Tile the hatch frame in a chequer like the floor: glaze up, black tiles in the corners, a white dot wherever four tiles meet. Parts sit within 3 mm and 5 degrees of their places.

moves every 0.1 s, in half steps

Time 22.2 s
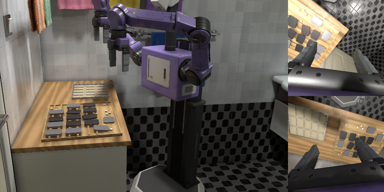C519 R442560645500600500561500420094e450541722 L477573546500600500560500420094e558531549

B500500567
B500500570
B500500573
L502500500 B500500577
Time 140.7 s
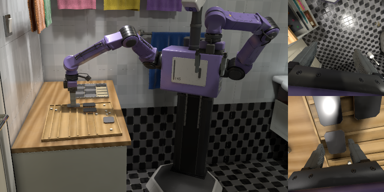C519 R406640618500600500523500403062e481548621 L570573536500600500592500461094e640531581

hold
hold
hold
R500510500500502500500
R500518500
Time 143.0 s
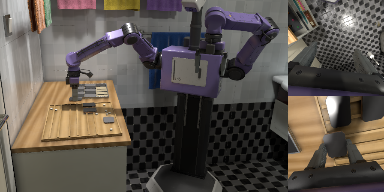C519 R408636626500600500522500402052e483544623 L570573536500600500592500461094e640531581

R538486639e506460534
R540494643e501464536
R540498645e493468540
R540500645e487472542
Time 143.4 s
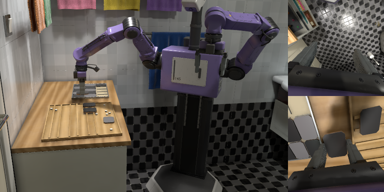C519 R413634649499600499521500402052e484537629 L570573536500600500592500461094e640531581

R540500645502502498500e483476546
R540500645e479478548
R540500645e475482552
R538500645500502500500e471484556
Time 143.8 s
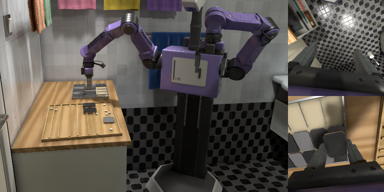C519 R420634672500600500521500402052e481533637 L570573536500600500592500461094e640531581

R538502645e465488561
R538506647e461492565
R538512643502502500500
R536520631
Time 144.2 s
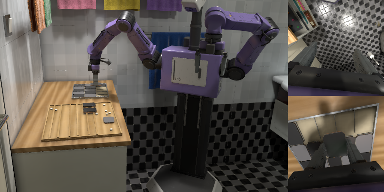C519 R426635695500600499520499402052e475532648 L570573536500600500592500461094e640531581

R532524616
R523530588
R515532562
R506532534
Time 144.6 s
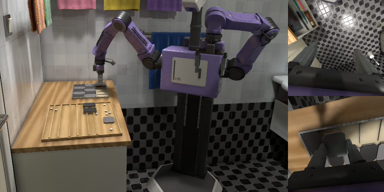C519 R430639711500600499519499402052e469532658 L570573536500600500592500461094e640531581

R504528516
hold
R500510502
hold
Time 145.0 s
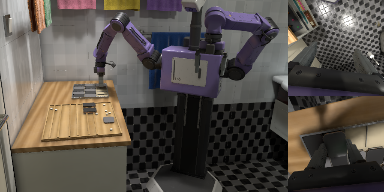C519 R430643713500600500519500402052e467534660 L570573536500600500592500461094e640531581

hold
hold
hold
R500504498500502500500
R500510498
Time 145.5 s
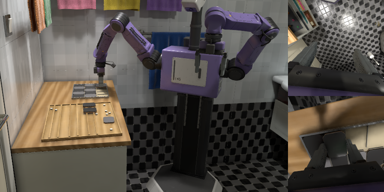C519 R430644713500600500519500402052e466534660 L570573536500600500592500461094e640531581

R500514500
R500512500500502500510e490508498
hold
hold
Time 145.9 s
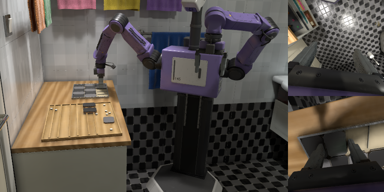C519 R430645713500600500518500402062e465535660 L570573536500600500592500461094e640531581

hold
hold
hold
R500488500
R500472498
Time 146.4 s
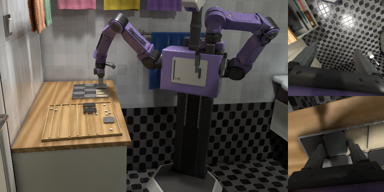C519 R430645713500600500518500402062e465535660 L570573536500600500592500461094e640531581

R500456486
R502448468
R501450432
R501458398500498500500
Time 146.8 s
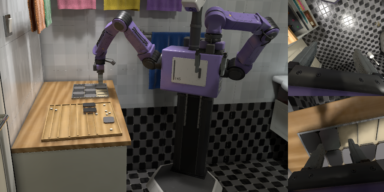C519 R430637706500600500518500402062e470532655 L570573536500600500592500461094e640531581

R500472370e567488415
R502484358e569496413
R504492352500498500500e569502417
R504498350e569504425
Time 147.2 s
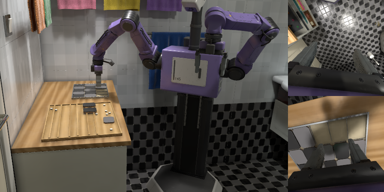C519 R430634684499600501519501402062e481530641 L570573536500600500592500461094e640531581

R502500350498498500500e567508433
R504502350e565512441
R502500348498496500500e563514447
R502500348e559516451
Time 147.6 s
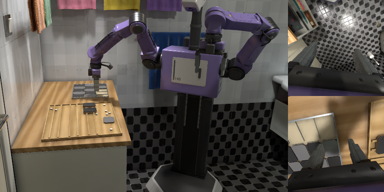C519 R430634661499600501520501402062e492532631 L570573536500600500592500461094e640531581

R502500348e553518457
R502500348e547520461
R502500348498498498500e541522463
R502502348e536524465
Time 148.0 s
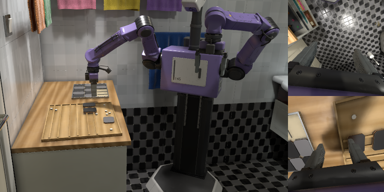C519 R431634637500600501521501402062e501535624 L570573536500600500592500461094e640531581

R502506348e522518476
R502508350498498500500e510514484
R502512362e500512490
R500514380e490508496
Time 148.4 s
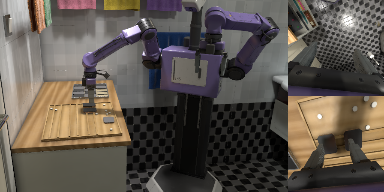C519 R431636614500600501522501403062e504538620 L570573536500600500592500461094e640531581

R501518408496498500500e484508496
R499520436
R499522464498498500500
R500522482
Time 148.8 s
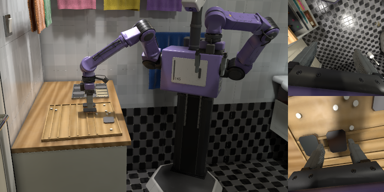C519 R431639604500600500523500403062e501540619 L570573536500600500592500461094e640531581

R500516494
R500510498
hold
hold
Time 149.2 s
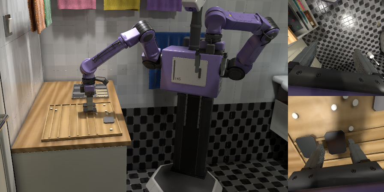C519 R431641604500600500523500403062e501541618 L570573536500600500592500461094e640531581

hold
R498510500
R498518500500502500500
R498522500
R500518500
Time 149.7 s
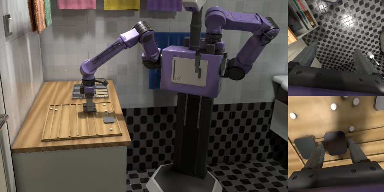C519 R431643604500600500523500403062e500542618 L570573536500600500592500461094e640531581

R500512500
hold
hold
R500500500500500500492
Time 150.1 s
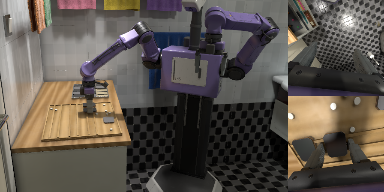C519 R431644604500600500523500403062e499542617 L570573536500600500592500461094e640531581

hold
R500500500500500500492
hold
hold
hold
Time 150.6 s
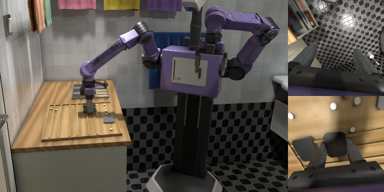C519 R431644604500600500523500403052e499542617 L570573536500600500592500461094e640531581

R500486500500500500492
R500472502
R500460514
R502454534
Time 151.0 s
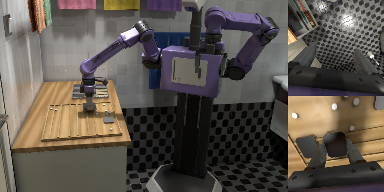C519 R431640604500600500523500403052e500541618 L570573536500600500592500461094e640531581

R503456568e514468526
R501462602e512464534
R502474626500502500500e505464538
R504486640e495464540
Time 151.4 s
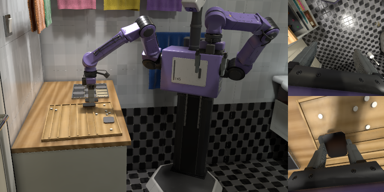C519 R431635620500600500522500402052e502535623 L570573536500600500592500461094e640531581

R504494646e485468540
R504498648500502500500e479470542
R504500648e473474542
R504500648502502500500
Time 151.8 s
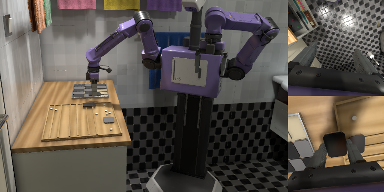C519 R431634643500600499521499402052e499530630 L570573536500600500592500461094e640531581

R504500648502502500500
R504500648
R504502648502502500500
R504504648e451490557
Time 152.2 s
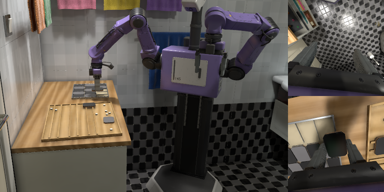C519 R432634666500600499520499402052e492526639 L570573536500600500592500461094e640531581

R504508648502502500500e445494559
R504512646e441500563
R504518636502502500500
R504524618
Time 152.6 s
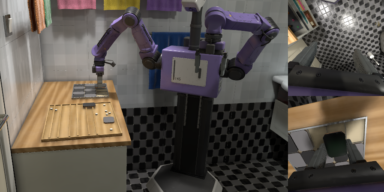C519 R432636689500600499520499402052e483525650 L570573536500600500592500461094e640531581

R501530590502502500500
R501532562
R499532536
R500526518
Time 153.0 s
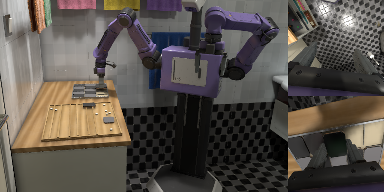C519 R433641698500600499519499402052e476527657 L570573536500600500592500461094e640531581

R500518508
hold
R500504500
hold
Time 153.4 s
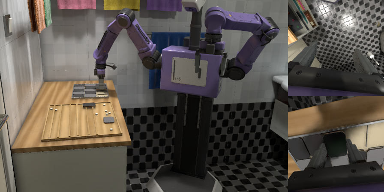C519 R433643699500600500519500402052e475528659 L570573536500600500592500461094e640531581

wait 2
R500506500
R500512500502502500500
R500514500
R500512500500502500510
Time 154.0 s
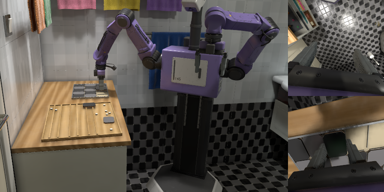C519 R433645699500600500518500402052e474528659 L570573536500600500592500461094e640531581

R500506500500500500500
hold
hold
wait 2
R500488500
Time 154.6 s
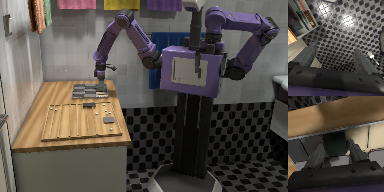C519 R432646699500600500518500402062e473529659 L570573536500600500592500461094e640531581

R500472498500500500518
R500458486
R502450466
R503450430e553488441
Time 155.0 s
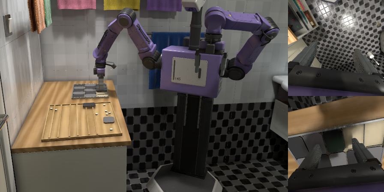C519 R432640697500600500518500402080e477527656 L570573536500600500592500461094e640531581

R505458396e565492427
R506470370e569496421
R508484358e569502425
R512492354e567506431
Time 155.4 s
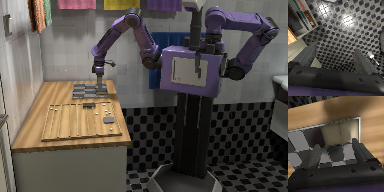C519 R433635679500600501518501402080e488526644 L570573536500600500592500461094e640531581

R514498354e565510437
R518500354e565512443
R520500356e563514449
R524500356e561514455
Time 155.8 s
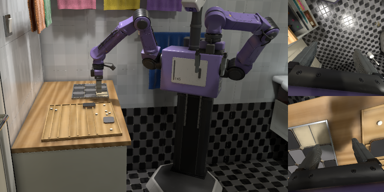C519 R435634656500600501518501402080e498528634 L570573536500600500592500461094e640531581

R524500358e559516459
R528500358
R530502360e544506485
R534500361e530494502
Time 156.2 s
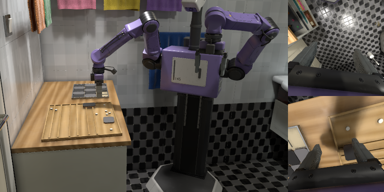C519 R439634634500600501518501402080e508530628 L570573536500600500592500461094e640531581

R536500363e518490512
R538498363e508488514
R540498363e504492510
R542498363e498496506
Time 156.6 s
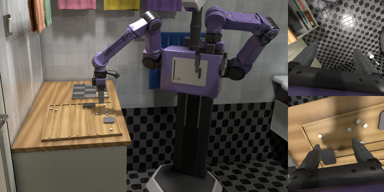C519 R445634613500600501518501402080e510529629 L570573536500600500592500461094e640531581

R544500365e494502498
R548504369e492508492
R550510373e486512486
R548516385e484516482
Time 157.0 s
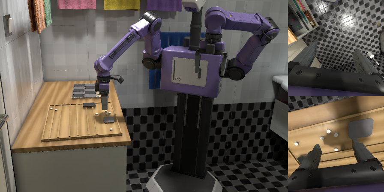C519 R453635592500600501518501402080e509530628 L570573536500600500592500461094e640531581

R543522399e480516480
R533526426e484518480
R523528448
R514528472
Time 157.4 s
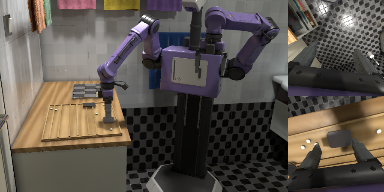C519 R459639578500600501518501402080e507533625 L570573536500600500592500461094e640531581

R506526486498500500500
R502518496
hold
hold
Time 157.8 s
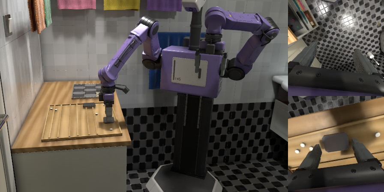C519 R459642577500600500518500402080e506535623 L570573536500600500592500461094e640531581

hold
hold
R500510500
R500520500
R500524500
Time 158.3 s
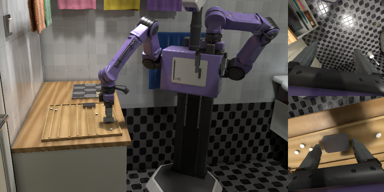C519 R459643577500600500518500402080e506535623 L570573536500600500592500461094e640531581

R500520500
R500512500
R500506500
hold
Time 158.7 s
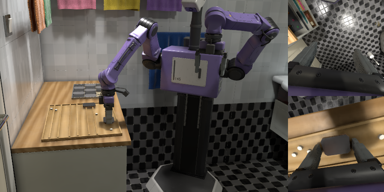C519 R459646577500600500518500402080e505537622 L570573536500600500592500461094e640531581

R500500500500500500492
R500500500
R500500500500500500492
hold
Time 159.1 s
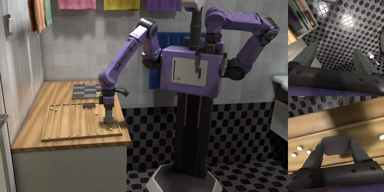C519 R459646577500600500518500402069e505537622 L570573536500600500592500461094e640531581

hold
hold
R500486500500500500492
R500472502
R494456510500496500500
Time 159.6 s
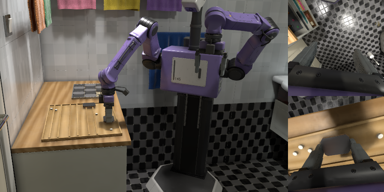C519 R459644577500600500518500402069e505536622 L570573536500600500592500461094e640531581

R488446524500488500500
R477446548500476500500
R465452573500466500500
R457468595500458500500
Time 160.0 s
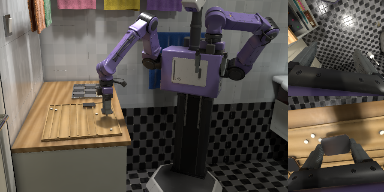C519 R455636584500600500531500405069e505530629 L570573536500600500592500461094e640531581

R455482605500452500500
R456492611500450500500
R458496613502448500500
R460498615502450500500
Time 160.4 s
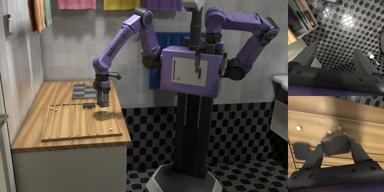C519 R448634602500600499556499417069e499524640 L570573536500600500592500461094e640531581

R464500615502450500500
R466500617502450500500
R470500618500448500500
R472500620500448500500e483484570
